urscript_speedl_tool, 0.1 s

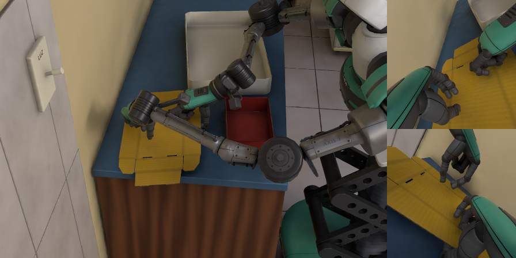R -24 977 1160, -23 97 -1, -97 -23 -3, 28, tips 16 17 107, 16 77 108, 6 43 74, -10 40 66, -21 39 60. L -127 943 1105, 5 99 14, 32 11 -94, 17, tips 15 -31 124, 24 -63 125, 6 -63 125, -9 -40 66, -21 -39 59. Base. Camera 981, 0 65 76, 100 1 0

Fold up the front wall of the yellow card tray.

speedl(in_tool([0.000, 0.000, 0.000, 0.00, 0.00, 0.00]), a=5) # right
rq_move(177) # right
set_thumb([0.000, 0.000, 0.000]) # right
set_index([0.000, 0.000, 0.000]) # right
set_middle([0.000, 0.000, 0.000]) # right
set_ring([0.000, 0.000, 0.000]) # right
set_little([0.000, 0.000, 0.000]) # right
speedl(in_tool([0.056, 0.058, -0.008, -0.14, -0.16, 0.59]), a=5) # left
rq_move(191) # left
set_thumb([0.000, 0.013, 0.000]) # left
set_index([0.000, -0.014, 0.000]) # left
set_middle([0.000, 0.000, 0.000]) # left
set_ring([0.000, 0.000, 0.000]) # left
set_little([0.000, 0.000, 0.000]) # left
set_base([0.000, 0.000, 0.00])
